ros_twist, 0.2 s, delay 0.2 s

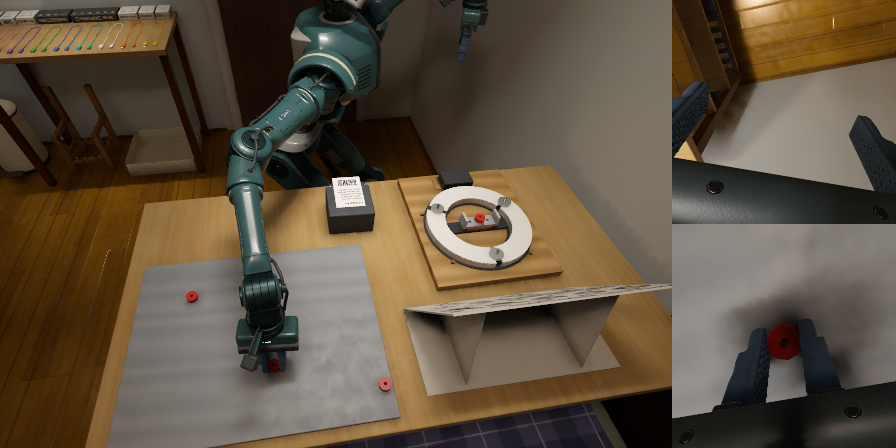R 134 -841 25, 8 -21 -97, -94 -33 0, 23. L 389 150 266, 0 0 -100, 0 100 0, 110. Base. Camera 321 -1083 792, -16 63 -76, 96 27 1

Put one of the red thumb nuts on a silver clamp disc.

right_twist: {linear: {x: -0.001, y: 0.005, z: 0.084}, angular: {x: 0.00, y: 0.00, z: 0.00}}
right_gripper: {position: 0.000}
left_twist: {linear: {x: 0.000, y: 0.000, z: 0.000}, angular: {x: 0.00, y: 0.00, z: 0.00}}
left_gripper: {position: 0.110}
cmd_vel: {linear: {x: 0.000, y: 0.000}, angular: {z: 0.00}}
